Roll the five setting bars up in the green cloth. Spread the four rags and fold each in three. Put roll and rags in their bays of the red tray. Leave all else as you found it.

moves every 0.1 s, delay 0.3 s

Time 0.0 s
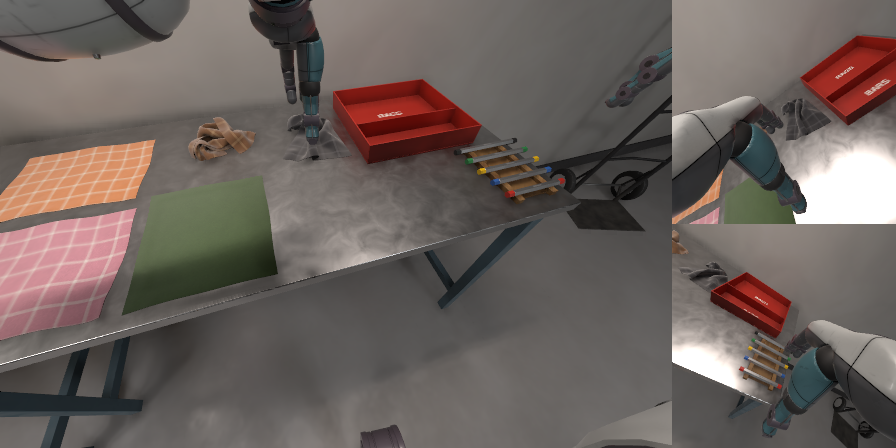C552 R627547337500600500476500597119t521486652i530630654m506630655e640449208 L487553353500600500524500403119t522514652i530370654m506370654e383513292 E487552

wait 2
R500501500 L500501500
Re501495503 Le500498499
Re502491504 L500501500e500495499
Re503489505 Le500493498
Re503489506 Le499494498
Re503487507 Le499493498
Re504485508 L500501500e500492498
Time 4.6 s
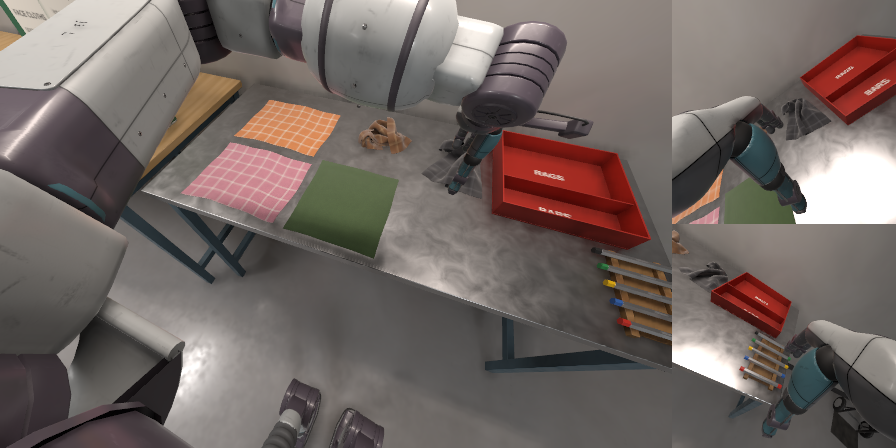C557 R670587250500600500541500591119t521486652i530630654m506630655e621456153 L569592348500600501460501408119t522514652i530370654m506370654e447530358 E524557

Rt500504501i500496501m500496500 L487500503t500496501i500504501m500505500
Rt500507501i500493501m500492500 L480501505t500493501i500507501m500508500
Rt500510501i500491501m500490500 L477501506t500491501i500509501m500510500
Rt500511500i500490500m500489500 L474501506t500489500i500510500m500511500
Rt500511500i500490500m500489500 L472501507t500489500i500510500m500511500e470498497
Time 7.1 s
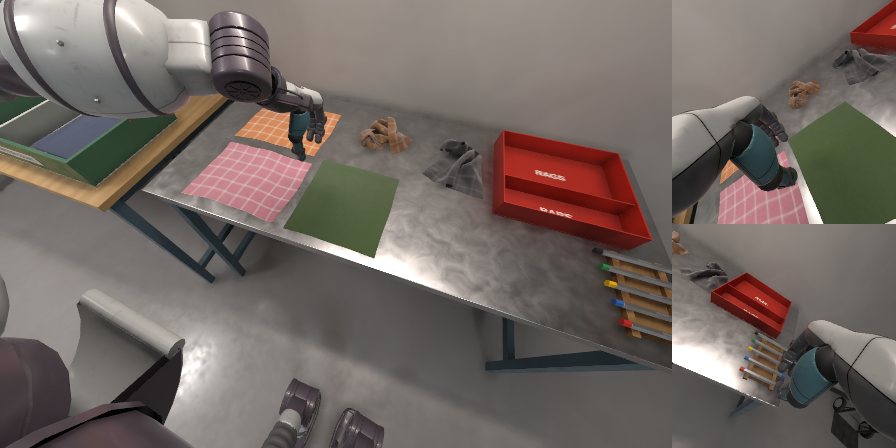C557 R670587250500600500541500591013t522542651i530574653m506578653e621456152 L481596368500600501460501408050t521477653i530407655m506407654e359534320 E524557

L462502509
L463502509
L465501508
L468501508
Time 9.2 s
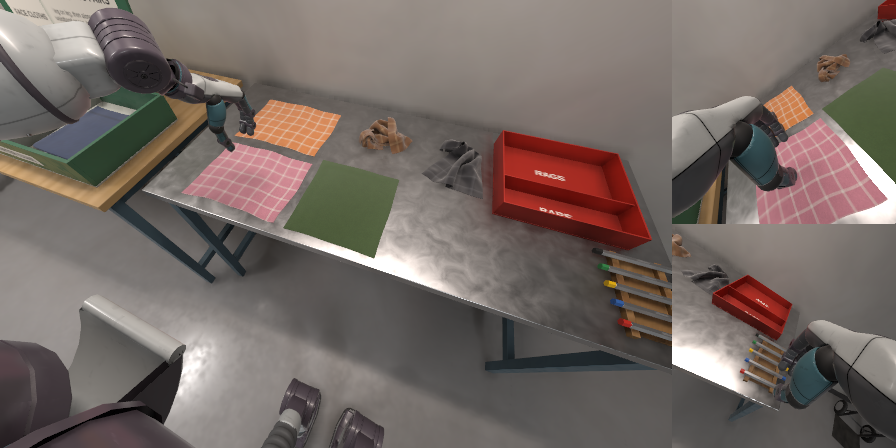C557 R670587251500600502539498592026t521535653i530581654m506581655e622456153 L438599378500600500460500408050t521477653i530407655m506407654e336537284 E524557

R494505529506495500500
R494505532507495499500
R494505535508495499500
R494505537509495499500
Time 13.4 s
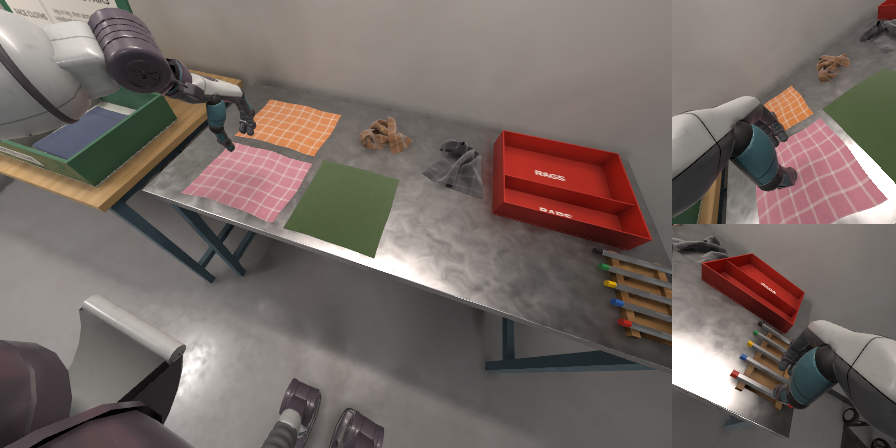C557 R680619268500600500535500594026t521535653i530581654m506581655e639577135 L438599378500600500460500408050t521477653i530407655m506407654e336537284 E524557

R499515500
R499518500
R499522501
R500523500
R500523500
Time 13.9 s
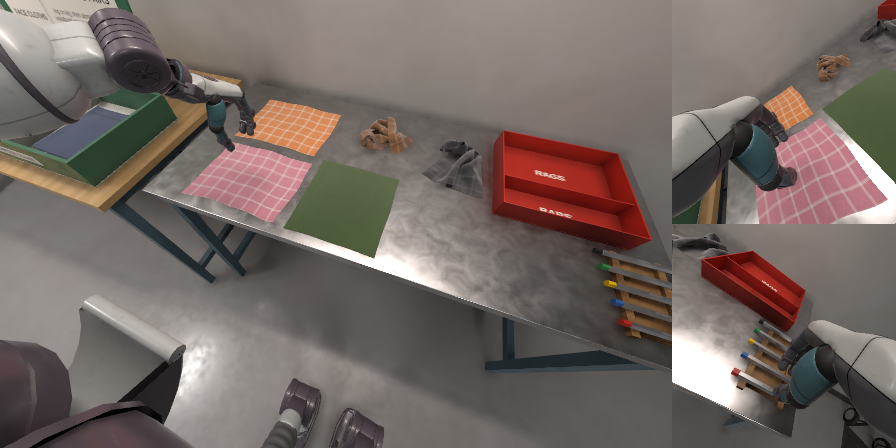C557 R680622268500600500535500594026t521535653i530581654m506581655e638578135 L438599378500600500460500408050t521477653i530407655m506407654e336537284 E524557

R499523500
R499520501
R499517500
R500513500
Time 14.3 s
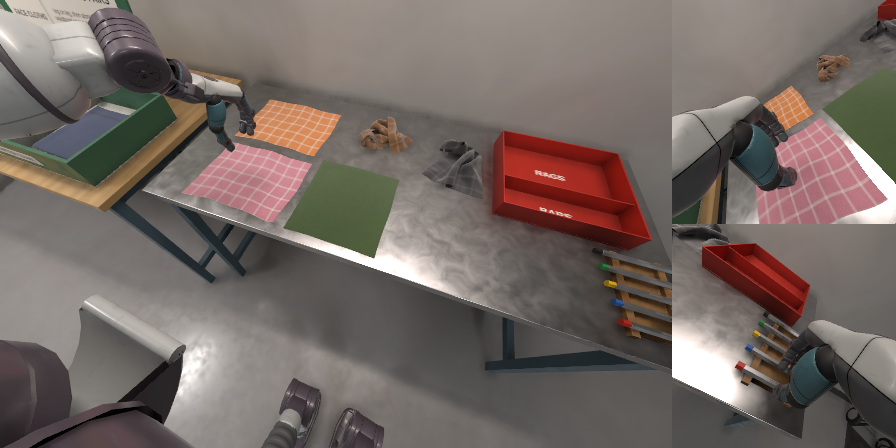C557 R679630268500600500535500594026t521535653i530581654m506581655e637580135 L438599378500600500460500408050t521477653i530407655m506407654e336537284 E524557

R500509500
R500507499500500501500
Rt500504500i500497500m500498500
Rt500506500i500495500m500496500
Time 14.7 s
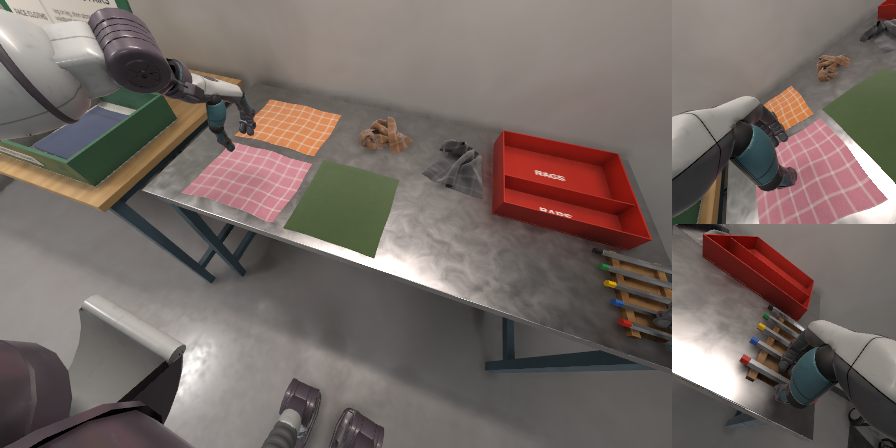C557 R679638269501600500535500594026t521535653i530581654m506581654e636582135 L438598378500600500460500408050t521477653i530407655m506407654e336537284 E524557

hold
Rt500505500i500495500m500497501
Rt500504500i500495500m500498501
Rt500504500i500495500m500498501
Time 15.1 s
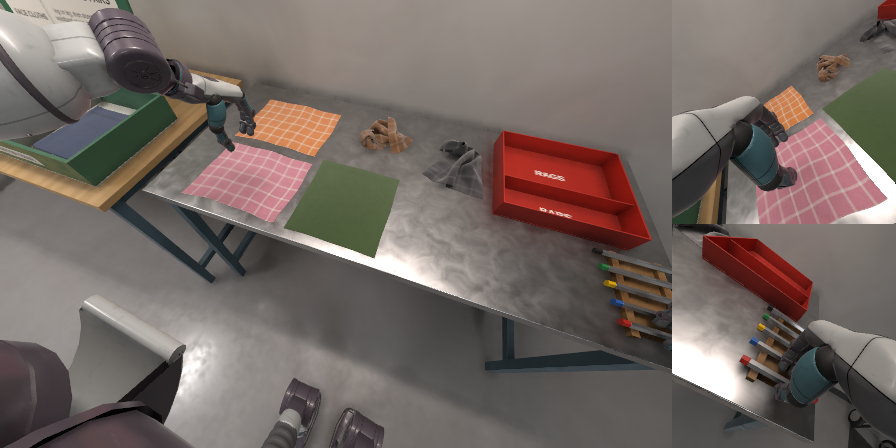C557 R679639269501600502535498594020t521538653i530579655m506578654e636583135 L438599378500600500460500408050t521477653i530407655m506407654e336537284 E524557

Rt500499500i500495500m500502501
Rt500506498i500496498m500501500
Ri500497499
Rt501508498i500497499m500500501
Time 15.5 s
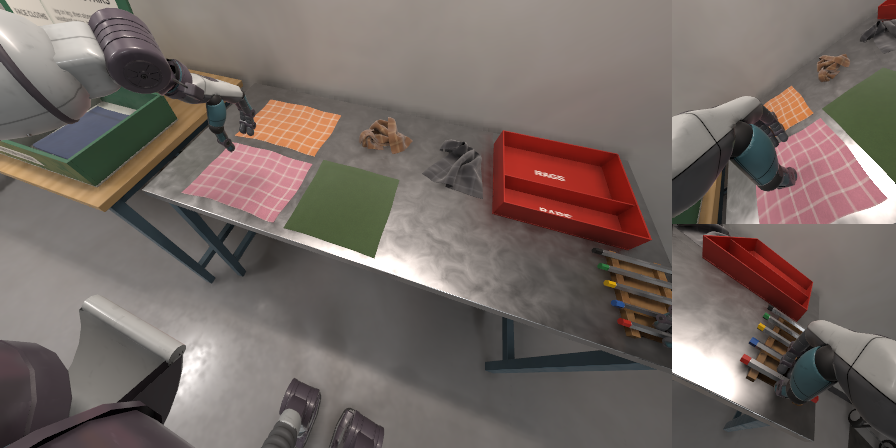C557 R679639269501600501535498594011t522542653i530574655m506573653e636583135 L438599378500600500460500408050t521477653i530407655m506407654e336537284 E524557

hold
hold
hold
R500502500
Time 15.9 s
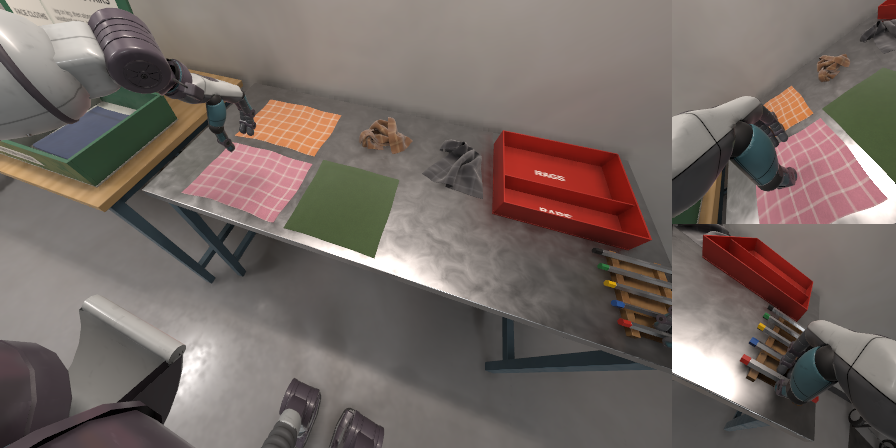C557 R679639269501600501535499594009t521542653i530572655m506572653e636583135 L438599378500600500460500408050t521477653i530407655m506407654e336537284 E524557

R500498500
R500494500
R500489500
R500486500t500504499i500497498
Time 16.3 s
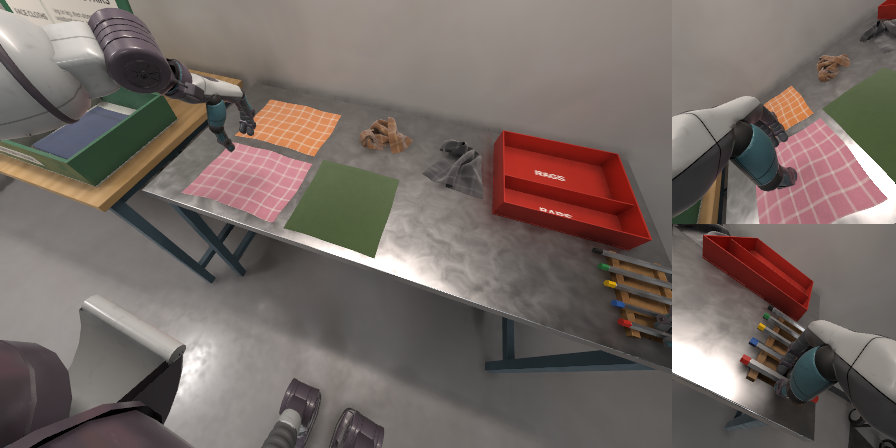C557 R679639269500600501535499594009t522543653i530572655m506572654e636583135 L438599378500600500460500408050t521477653i530407655m506407654e336537284 E524557

R500486500t500502499i500498499m500499499
R500489500t500502499i500498499
R500492500t499497502i500501502m500498501
R500496500t499498502i500500502m500497501
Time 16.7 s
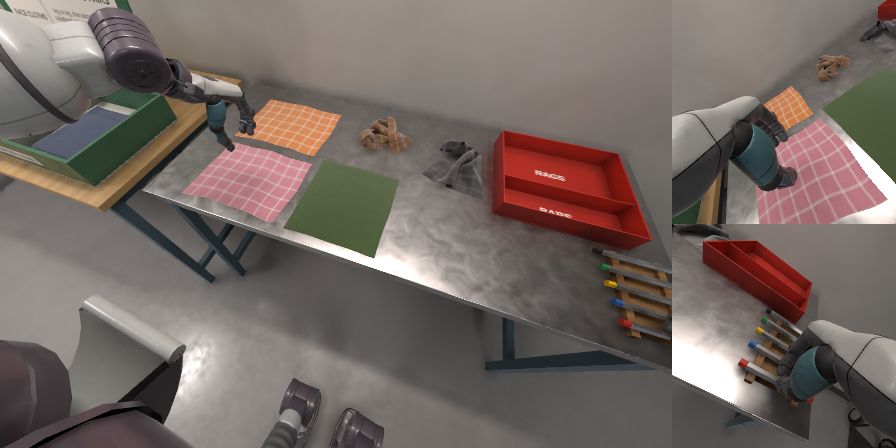C557 R679634269500600500535500594001t522549652i530568653m506572654e637581135 L438598378500600500460500408050t521477653i530407655m506407654e336537284 E524557

Rt499499502i500499501m500497501
Rt500504501i500495500m500495500
Rt500504500i500497500m500498500
Rt501514496i500490497m500495498
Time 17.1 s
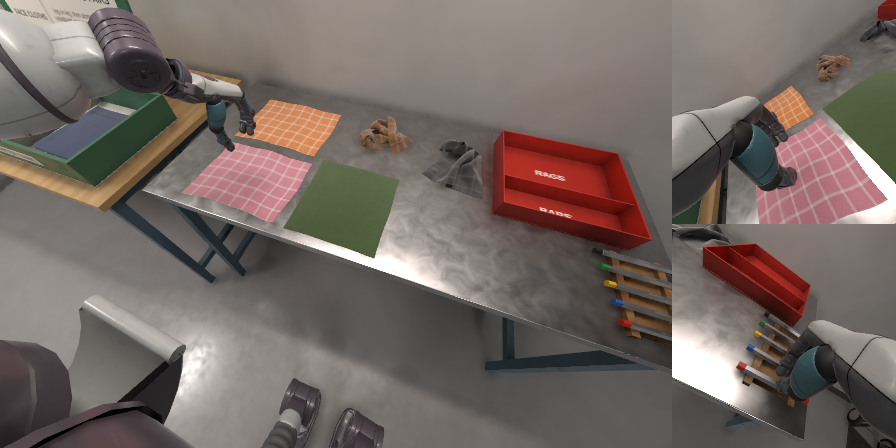C557 R679631269500600500535500594002t522547653i530569655m506570655e637581135 L438598378500600500460500408050t521477653i530407655m506407654e336537284 E524557

Rt502524490i499483493m500491496
Rt504530486i499479490m501489495
R500500500501500500500t504525489i499482492m501493497
R500501499503500499500t503508495i501496497m500504499
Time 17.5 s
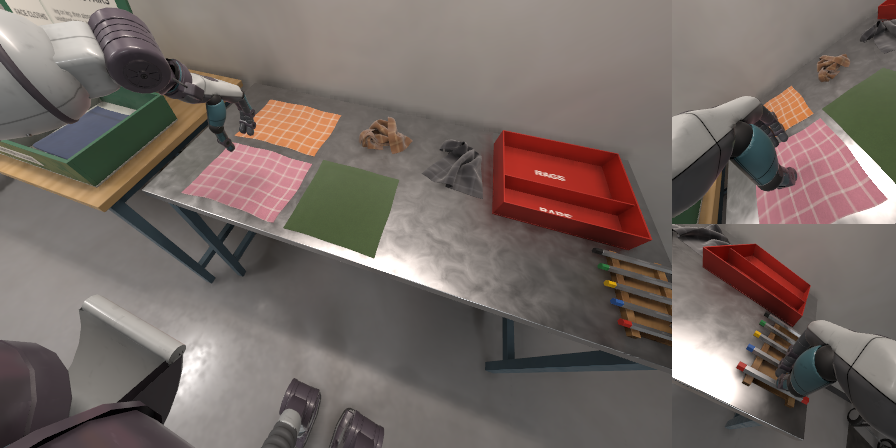C557 R679631269500600500535500594000t521552653i530565655m506565654e637580135 L438598378500600500460500408050t521477653i530407655m506407654e336537284 E524557

R499502498506500498500t501488500i502510500m499514502
R499502498508500497500t500479501i501516501m499512501
R499503498509500496500i501515501m499515502
R499504498510500496500t500488501i500509501m500508501
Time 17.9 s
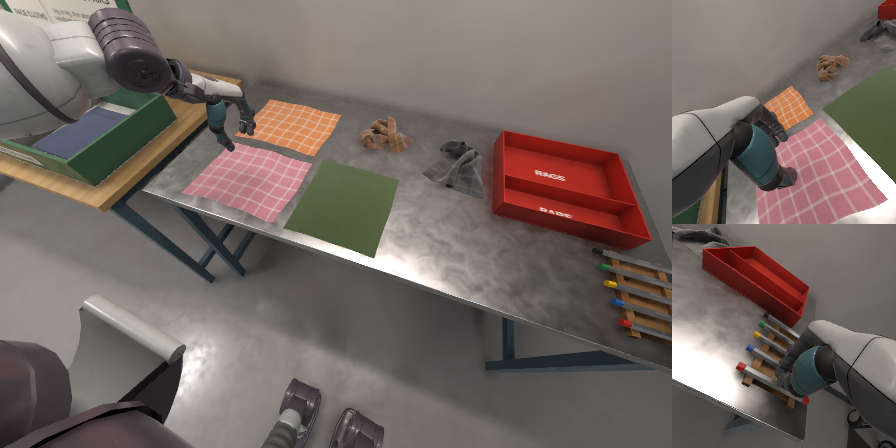C557 R679631269500600502535498594000t521554652i531565655m506563653e636582134 L438599378500600500460500408050t521477653i530407655m506407654e336537284 E524557

R499504498510500496500t500497500i499503500
R500505498510500496500
R500505498508500497500
R500505498506500498500i500499500
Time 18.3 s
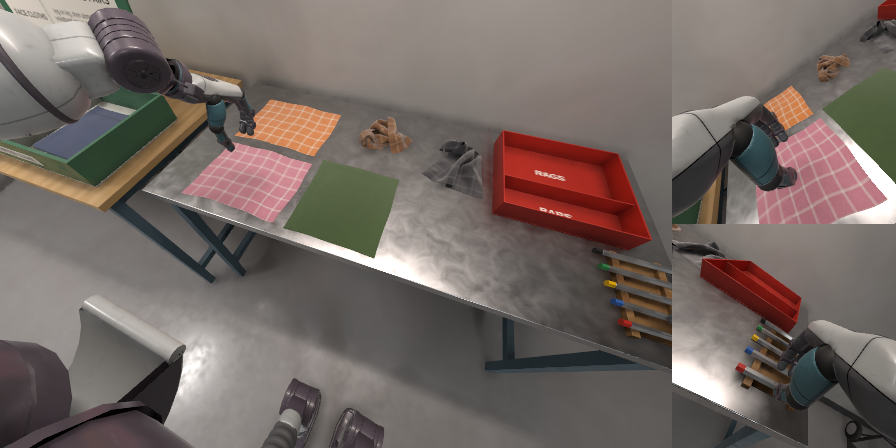C557 R679632268506598516535483592026t521534653i531581655m505580654e628591130 L438599378500600500460500408050t521477653i530407655m506407654e336537284 E524557

R500505499504500498500
R500506500t500501501
R499507500
R500508500
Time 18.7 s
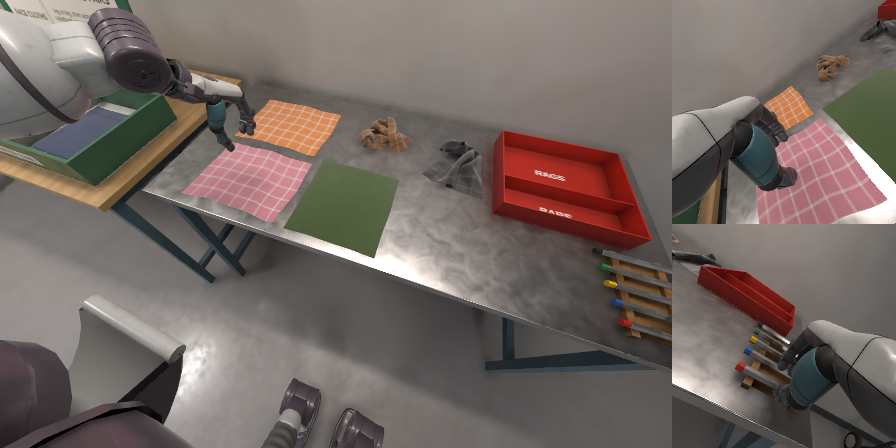C557 R679634268510596527534471590026t521534653i530581655m506580655e620597127 L438598378500600500460500408050t521477653i530407655m506407654e336537284 E524557

R500509500
R500509500
R500508500
R500506500
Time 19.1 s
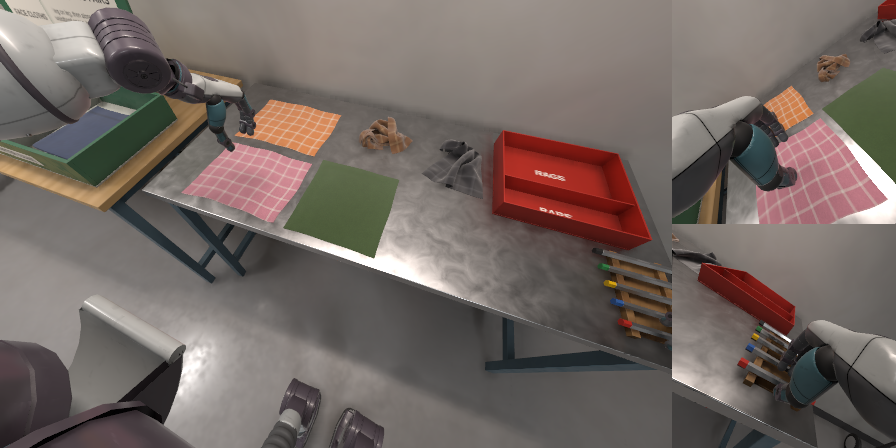C557 R679637268510596528533471589025t521535654i530581655m506580655e618599126 L438599378500600500460500408050t521477653i530407655m506407654e336537284 E524557

R500503500
hold
hold
Rt500502500i499496500m500498500
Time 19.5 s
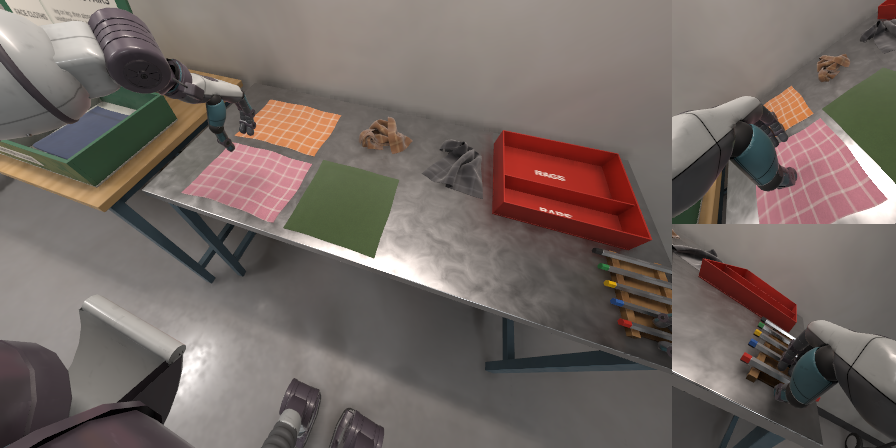C557 R679640268510596527533471590025t521535654i530581655m506580655e618600127 L438598378500600500460500408050t521477653i530407655m506407654e336537284 E524557

Rt500506500i499493500m500495500
Ri500493500m500494500
Rt500506500i500492500m500494500
Rt500506499i500497499m500494499
Rt500503499i500495498m500498499
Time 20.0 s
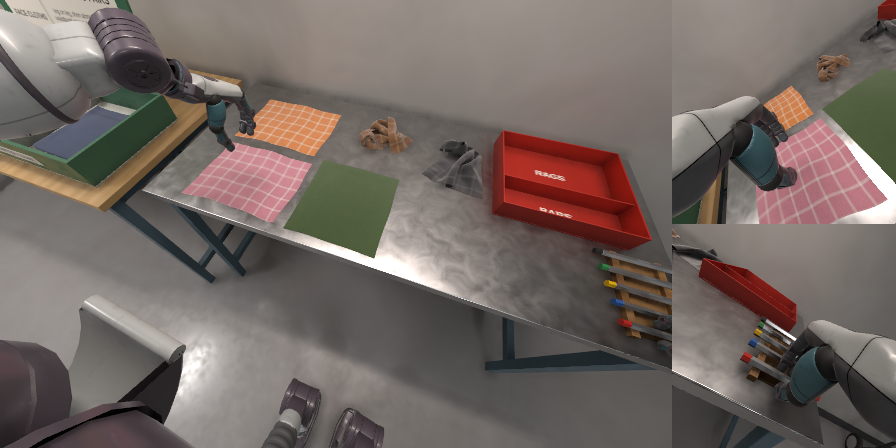C557 R679640268510596528533471590018t521539654i530576655m506577655e618600127 L438599378500600500460500408050t521477653i530407655m506407654e336537284 E524557

Rt501512496i500491496m500497498
Rt502521493i499485495m501494497
Rt503524491i499484494m501493497
Rt503523492
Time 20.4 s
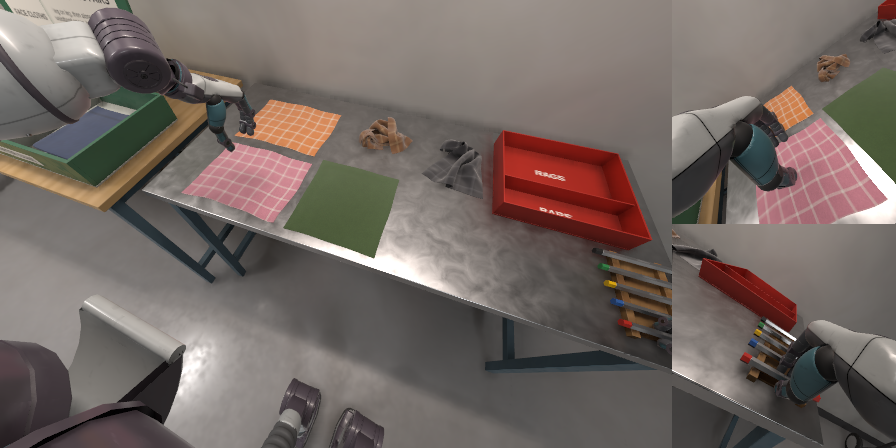C557 R679640268510596528533471590012t521541654i530573655m505574655e618600127 L438599378500600500460500408050t521477653i530407655m506407654e336537284 E524557

Ri500483494m500492497
Rt503521493
hold
hold
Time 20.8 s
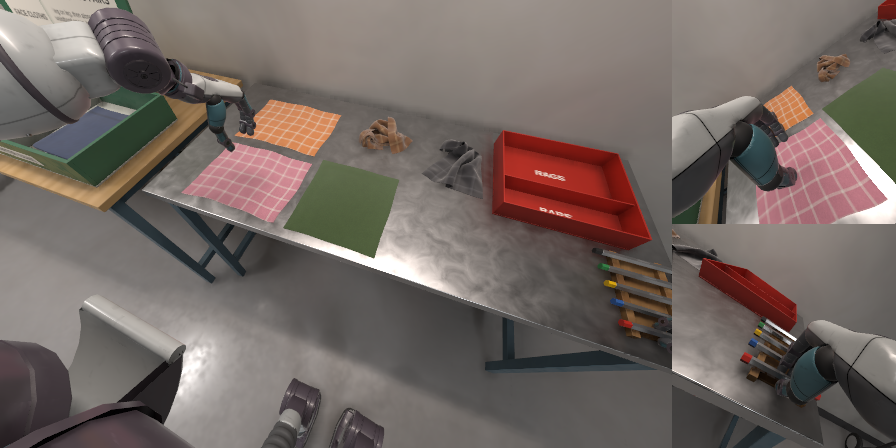C557 R679640268510596528533471590009t521544653i530572655m506574654e618600127 L438599378500600500460500408050t521477653i530407655m506407654e336537284 E524557

R499496501
R499492501
R498487501
R498485501
R497484501
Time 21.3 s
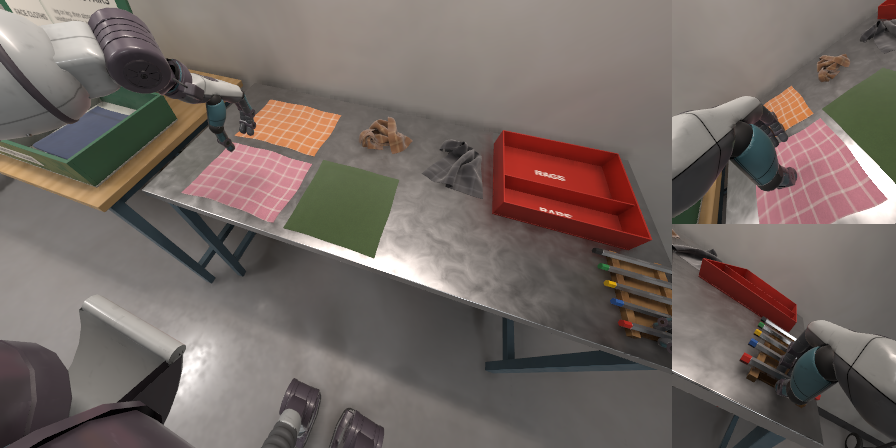C557 R679640268510596527534471590009t521543653i531572655m506574655e618600127 L438599378500600500460500408050t521477653i530407655m506407654e336537284 E524557

R497484501
R497486501
R496490502
R494494503
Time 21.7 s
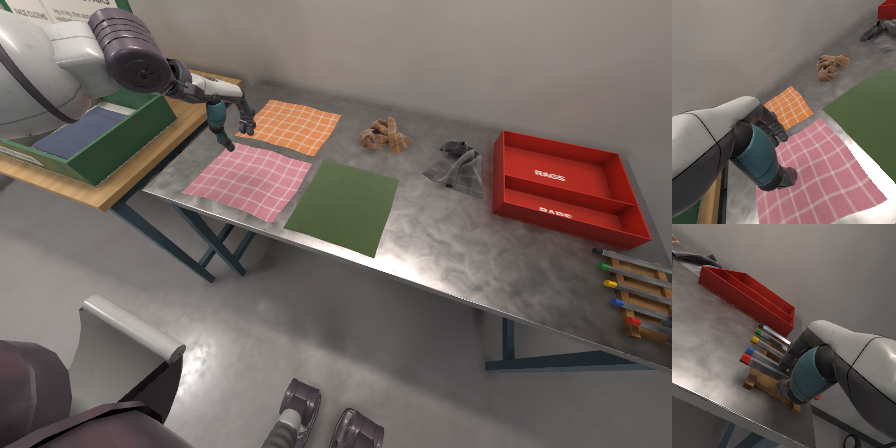C557 R678634269511596528533471590009t521543653i531572655m506574655e619599126 L438599378500600500460500408050t521477653i530407655m506407654e336537284 E524557

R491495504
R486497507
R481497509
R476497512
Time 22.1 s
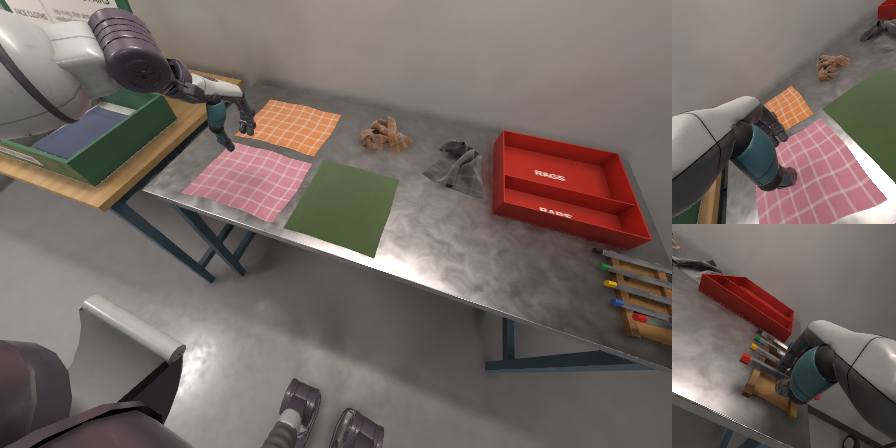C557 R676629269510596527533471590009t521543653i531572655m506574655e619598126 L438599378500600500460500408050t521477653i530407655m506407654e336537284 E524557

R472497514
R468497516
R465498517
R462498519
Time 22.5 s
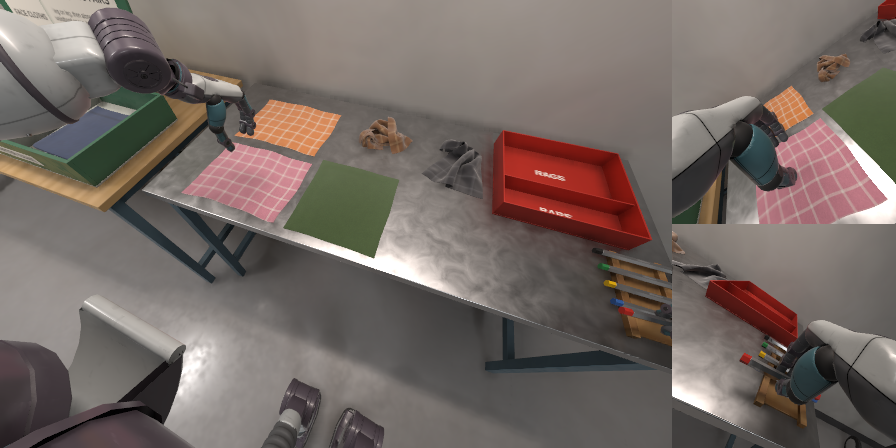C557 R669628273510596527533471590009t521543653i531572655m506574655e619600128 L438598378500600500460500408050t521477653i530407655m506407654e336537284 E524557

R460498520
R458498521
R456498522
R454499523
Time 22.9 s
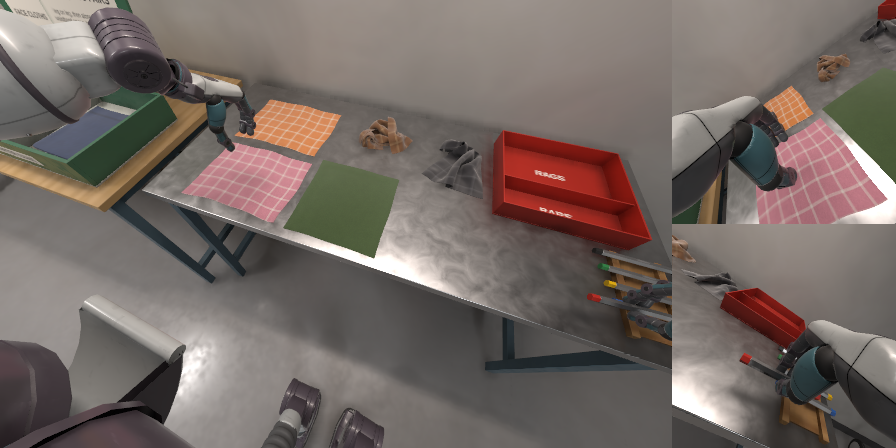C557 R654627280510596527533471590009t521543653i531572655m506574655e618605132 L438598378500600500460500408050t521477653i530407655m506407654e336537284 E524557

R453498523
R453498523501500501500
R453499523
R453499524
